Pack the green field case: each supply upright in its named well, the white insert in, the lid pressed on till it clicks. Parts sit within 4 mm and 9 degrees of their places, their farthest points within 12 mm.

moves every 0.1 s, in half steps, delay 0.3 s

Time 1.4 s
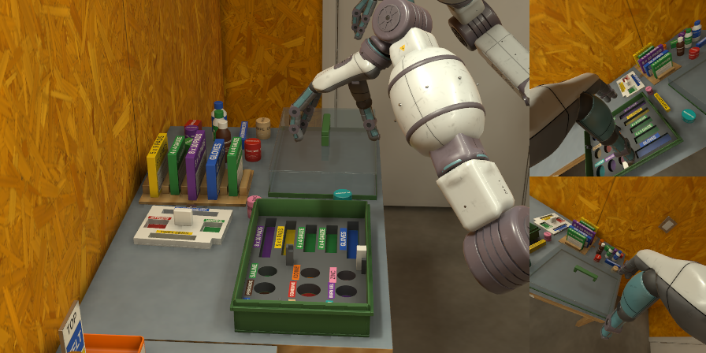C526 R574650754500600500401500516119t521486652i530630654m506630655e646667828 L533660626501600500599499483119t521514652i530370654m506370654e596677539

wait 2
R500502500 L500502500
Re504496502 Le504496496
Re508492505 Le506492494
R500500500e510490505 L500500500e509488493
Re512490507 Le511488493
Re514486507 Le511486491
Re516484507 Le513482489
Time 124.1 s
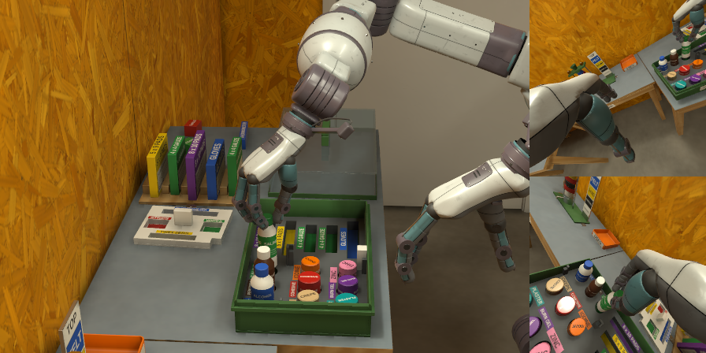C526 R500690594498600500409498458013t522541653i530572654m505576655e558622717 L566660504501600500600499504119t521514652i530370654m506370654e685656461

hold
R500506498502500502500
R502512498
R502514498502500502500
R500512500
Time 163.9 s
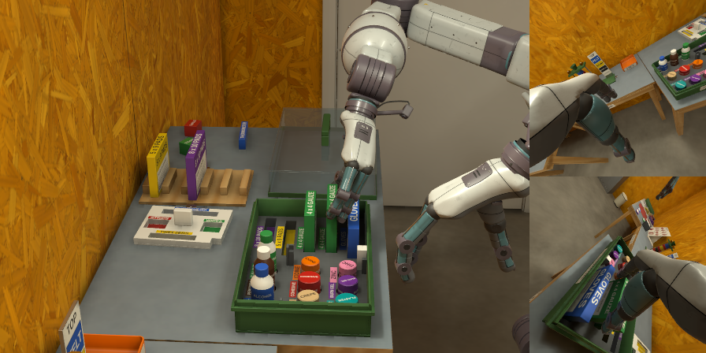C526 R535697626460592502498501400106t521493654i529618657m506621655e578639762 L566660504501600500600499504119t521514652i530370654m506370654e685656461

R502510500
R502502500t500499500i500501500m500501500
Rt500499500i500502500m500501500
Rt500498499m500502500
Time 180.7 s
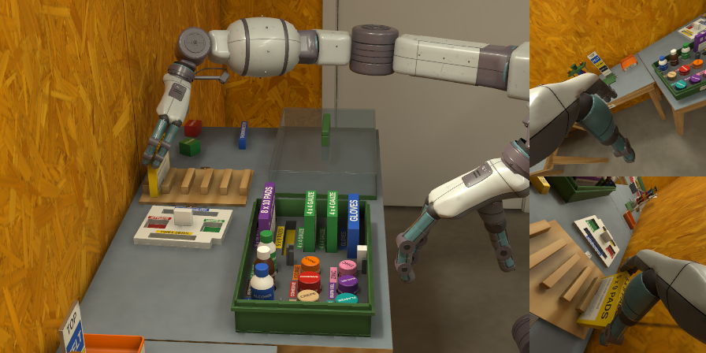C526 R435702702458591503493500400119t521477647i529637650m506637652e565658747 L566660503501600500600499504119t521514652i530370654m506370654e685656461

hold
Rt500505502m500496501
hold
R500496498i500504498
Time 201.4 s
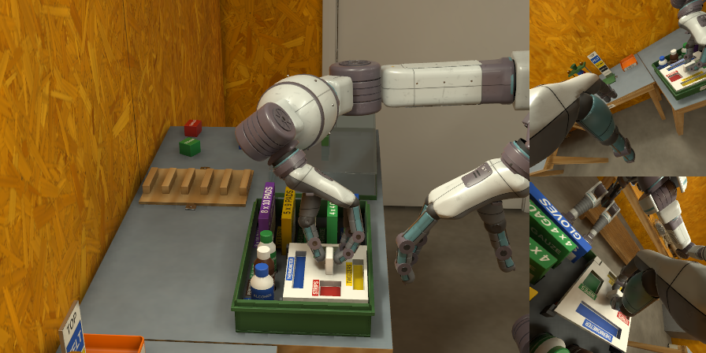C526 R528700579499594467600499495014t522539652i530574655m506575654e549663693 L566660504501600500600499504119t521514652i530370654m506370654e686656461

Rt500501500
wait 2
R500486502500502500500e500486504
R498468506500504500500t500499500i500501500m500502500e501476512
R491450521500514500500t500495500i500505500m500506500e502474528
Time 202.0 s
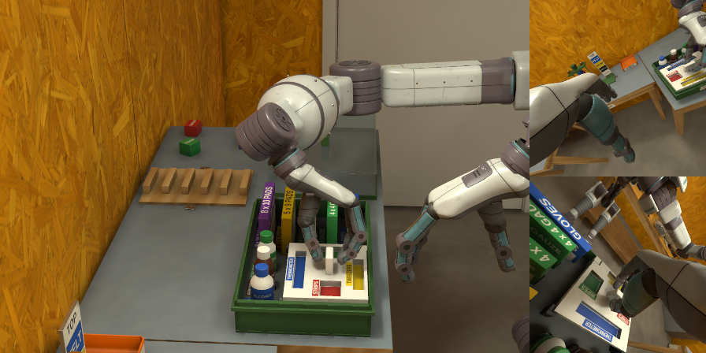C526 R528700579499594467600499495024t522535653i530580655m506580654e549663693 L566660504501600500600499504119t521514652i530370654m506370654e686656461

R483444541502524500500t500492500i500508500m500509500e505472550
R474446562504536500500t500489500i499511500m500511500e509468575
R469460574504546498500t500491500i499509500m500508500e514476589
R465472578502550498500m500505500e521484600
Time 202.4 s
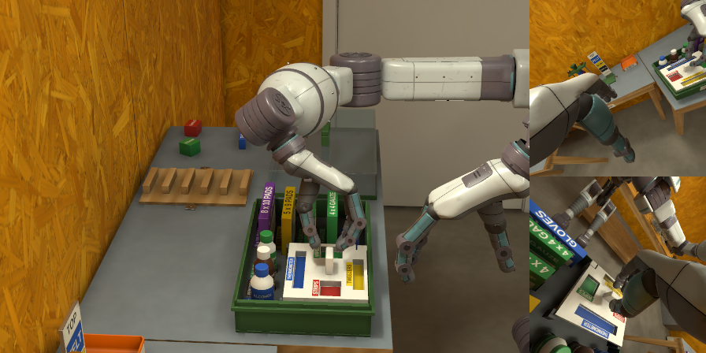C526 R527695581497594467599499490027t522534653i530582655m506582654e549659695 L566660503501600501600499504119t521514652i530370654m506370654e686656461

R465482578502550498500i500502500e525488598
R465490578504550496500e526490588
R465494578504548496500e530490586
R465498578502548496500e534490587
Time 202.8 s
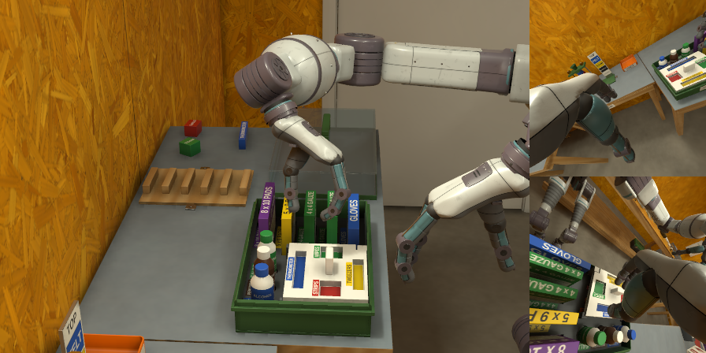C526 R519685598486595473589500455049t521523653i529593655m506593654e552653713 L566660504501600501600499504119t521514652i530370654m506370654e686656461

R465498580502550496500e536490583
R465498580502550496500e537492577
R465500578502548498500e539490573
R463502578502548496500e538488565
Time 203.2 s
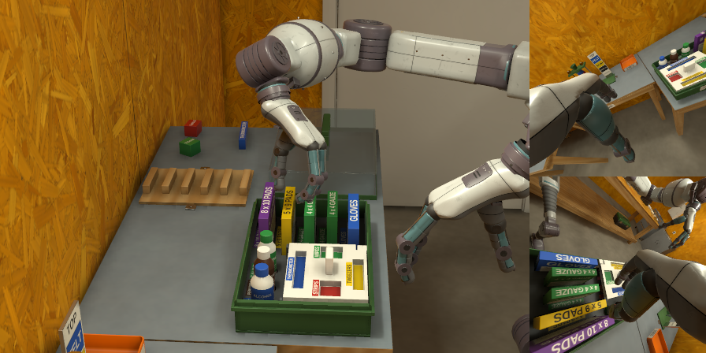C526 R511684615481597482567499425050t521523653i530593655m506593654e558651732 L566660503501600501600499504119t521514652i530370654m506370654e686656461

R463498578502548496500e538484559
R465504578502550496500e538488557 Le498502500
R465502578500550496500e538490555
R463504580500548496500e539490551
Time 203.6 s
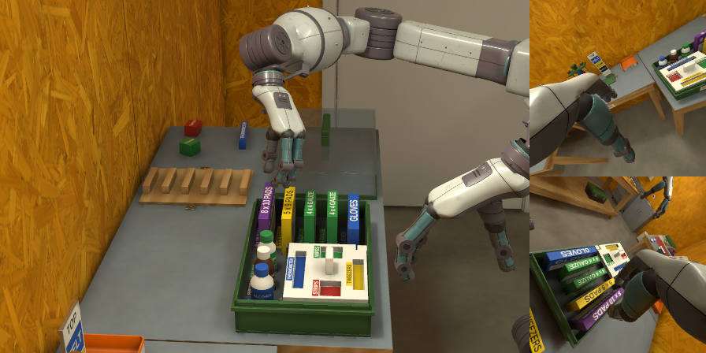C526 R503684632479597492535500406050t521523653i530593655m506593654e566648747 L566660504501600501600499504119t521514652i530370654m506370654e686656461

R461502578500548498500e535486542
R463504578500550498500e535488540
R465508578500550496500e535488538
R463508578498548496500
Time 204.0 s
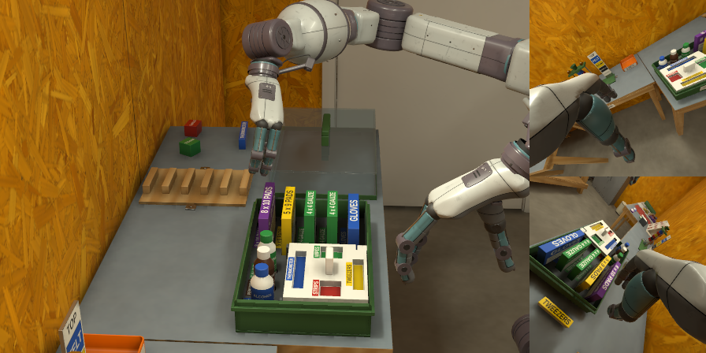C526 R495685650481598500499500400050t521523653i530593655m506593654e574646759 L565660504501600500600499504119t521514652i530370654m506370654e685657461

R461506580498548498500
R463510580498550496500
R463508578498550498500e523488522
R463510580498550498500e523488520
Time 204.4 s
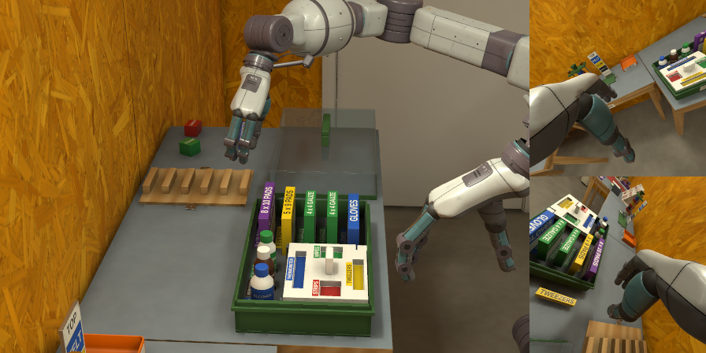C526 R487686667485599505463499407050t521523653i530593655m506593654e581644767 L566660503501600500600499504119t521514652i530370654m506370654e686656461

R463510580498548498500e519492517
R463510580498548498500e515494513
R463514580498550498500e513494511
R463514580498550498500
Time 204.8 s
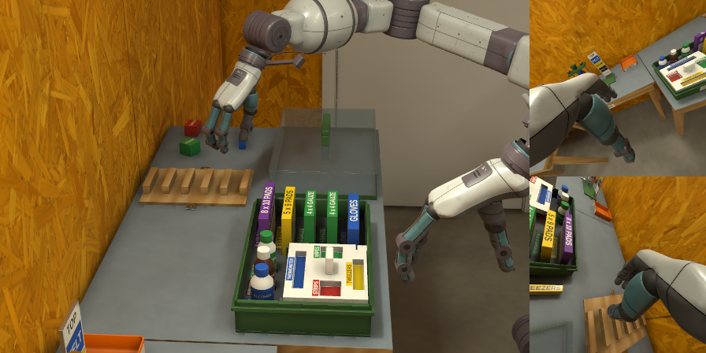C526 R479688684491599508431500428050t521523653i530593655m506593654e587642772 L566660503501600500600499504119t521514652i530370654m506370654e686656461

R461514580498550500500
R461514580498550500500
R462514582498548500500e500500500
R462516582498548500500e498496498
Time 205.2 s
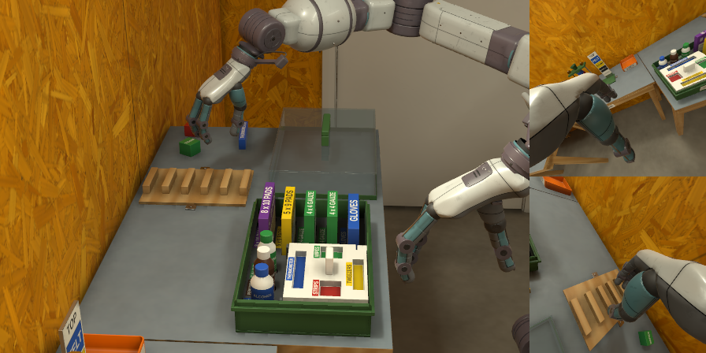C526 R470691701496600508409500457050t521523653i530593655m506593654e589641775 L566660504501600500600499504119t521514652i530370654m506370654e685656461

R462518582498550500500e494498496
R463518580498550500500e491502489
R463520580498550502500e489502489
R463522580498550502500e483504485
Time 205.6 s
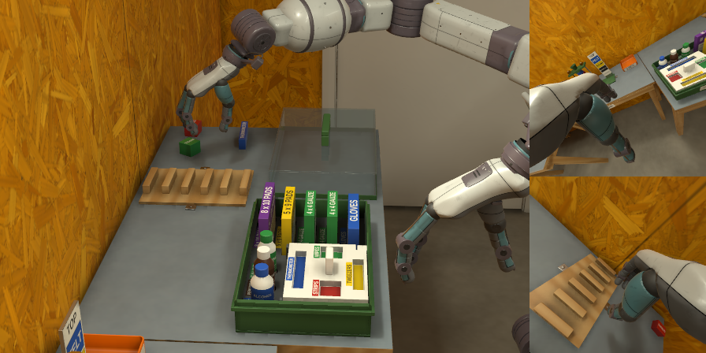C526 R462694719500600506400500493050t521523653i530593655m506593654e590642775 L566660504501600500600499504119t521514652i530370654m506370654e686656461

R463524578498548502500e477506480
R465526572498544502500e479508481
R472528564498540502500e477510480
R477530551500532502500e477508480
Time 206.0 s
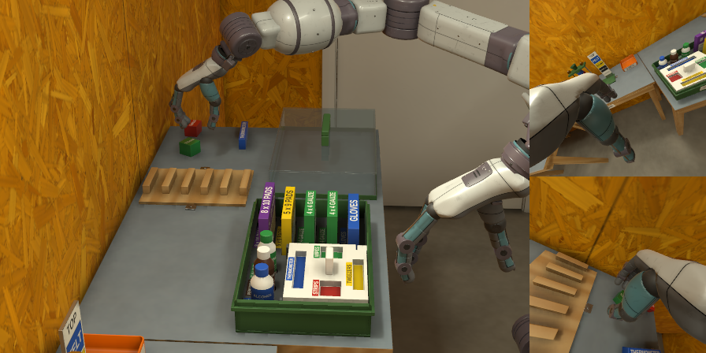C526 R455698734501600502403500526050t521523653i530593655m506593654e587642773 L566660504501600500600499504119t521514652i530370654m506370654e685656461

R481528539502524502500e485510485
R489526521502514500500
R495524508500508500500
R498518504
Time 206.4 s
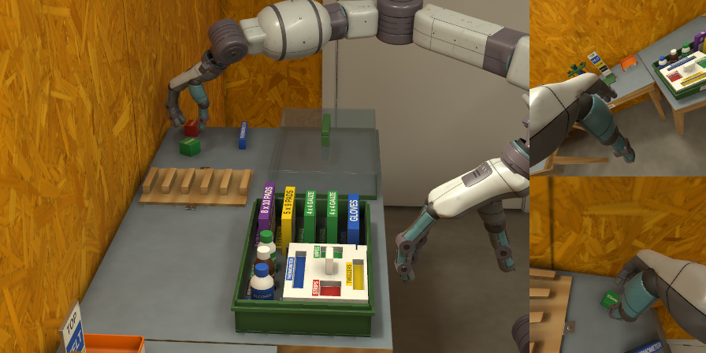C526 R448704749500600500416500555050t521523653i530593655m506593654e583644769 L566660504501600500600499504119t521514652i530370654m506370654e685656461

R500508502
R500504500
hold
hold
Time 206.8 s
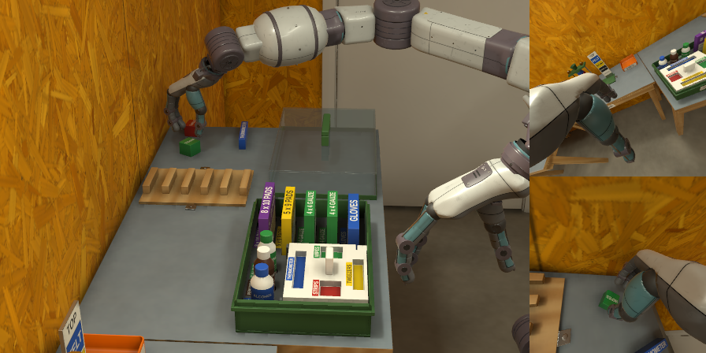C526 R447709751500600500419500559050t521523653i530593655m506593654e581647767 L565660504501600500600499504119t521514652i530370654m506370654e686656461

hold
R500514498
R500528498502498500500
R500538498
R500536500500500500500t500503500i500498500m500498500
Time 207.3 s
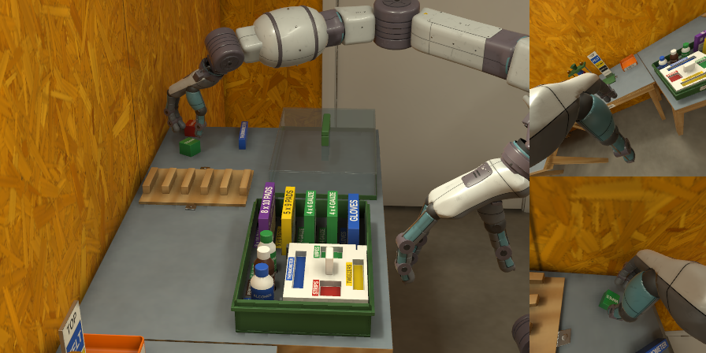C526 R447709751500600500419500559050t521523653i530593655m506593654e581647767 L566660504501600500600499504119t521514652i530370654m506370654e686656461

R500530500t500506500i500495500m500495500
R500520500i500495500e496504498
R500510500t500505500i500495500m500495500e502498500
Rt500504500i500495500m500495500
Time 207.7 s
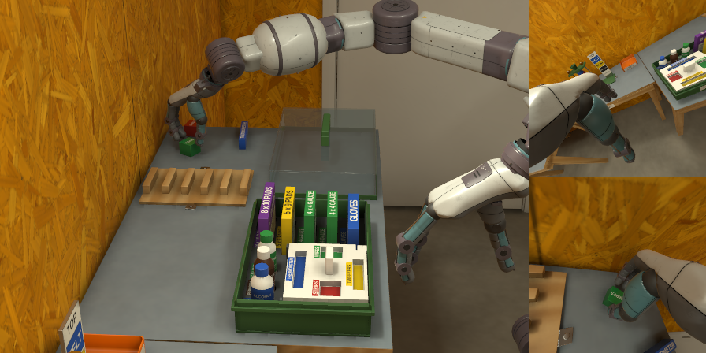C526 R447716751500600500419500559049t521523653i530593655m506593654e581650767 L565660504501600500600499504119t521514652i530370654m506370654e686656461

Rt500504500i500495500m500495500
Rt500502500i500498500m500499500
Rt500509498i500496499m500499499
Rt501515497i500492498m500497499
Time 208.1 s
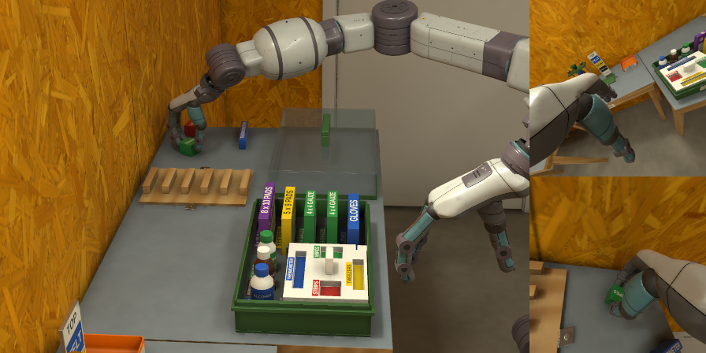C526 R447719751500600500419500559038t522529653i530587655m506587655e580650767 L566660503501600500600499504119t521514652i530370654m506370654e685656461

Rt501516496m500496498
Rt501516496i500489497m500494498
R500496500m500493498
R500492500
